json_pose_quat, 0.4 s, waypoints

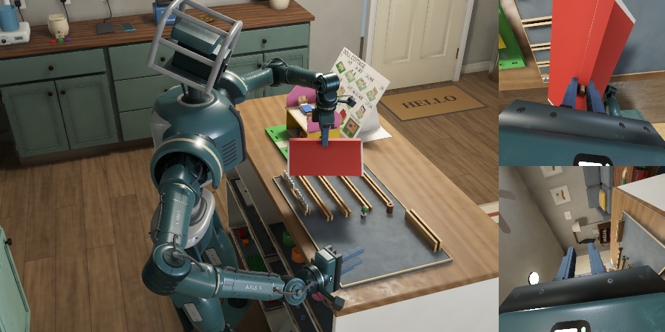R 489 -287 275, 74 68 -1, -1 0 -100, 24. L 381 285 267, 0 0 -100, 12 -99 0, 17. Base. Camera 415 -1360 1213, -15 83 -54, 99 16 -2
{"right": {"position": [0.489, -0.287, 0.275], "rotation": [0.645, -0.649, 0.288, -0.281], "gripper": 0.024}, "left": {"position": [0.381, 0.285, 0.267], "rotation": [0.001, 0.998, 0.062, 0.000], "gripper": 0.017}, "base": [0.000, 0.000, 0.000]}

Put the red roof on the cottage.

{"left": {"position": [0.346, 0.361, 0.300], "rotation": [-0.002, 0.959, 0.282, 0.001], "gripper": 0.000}}
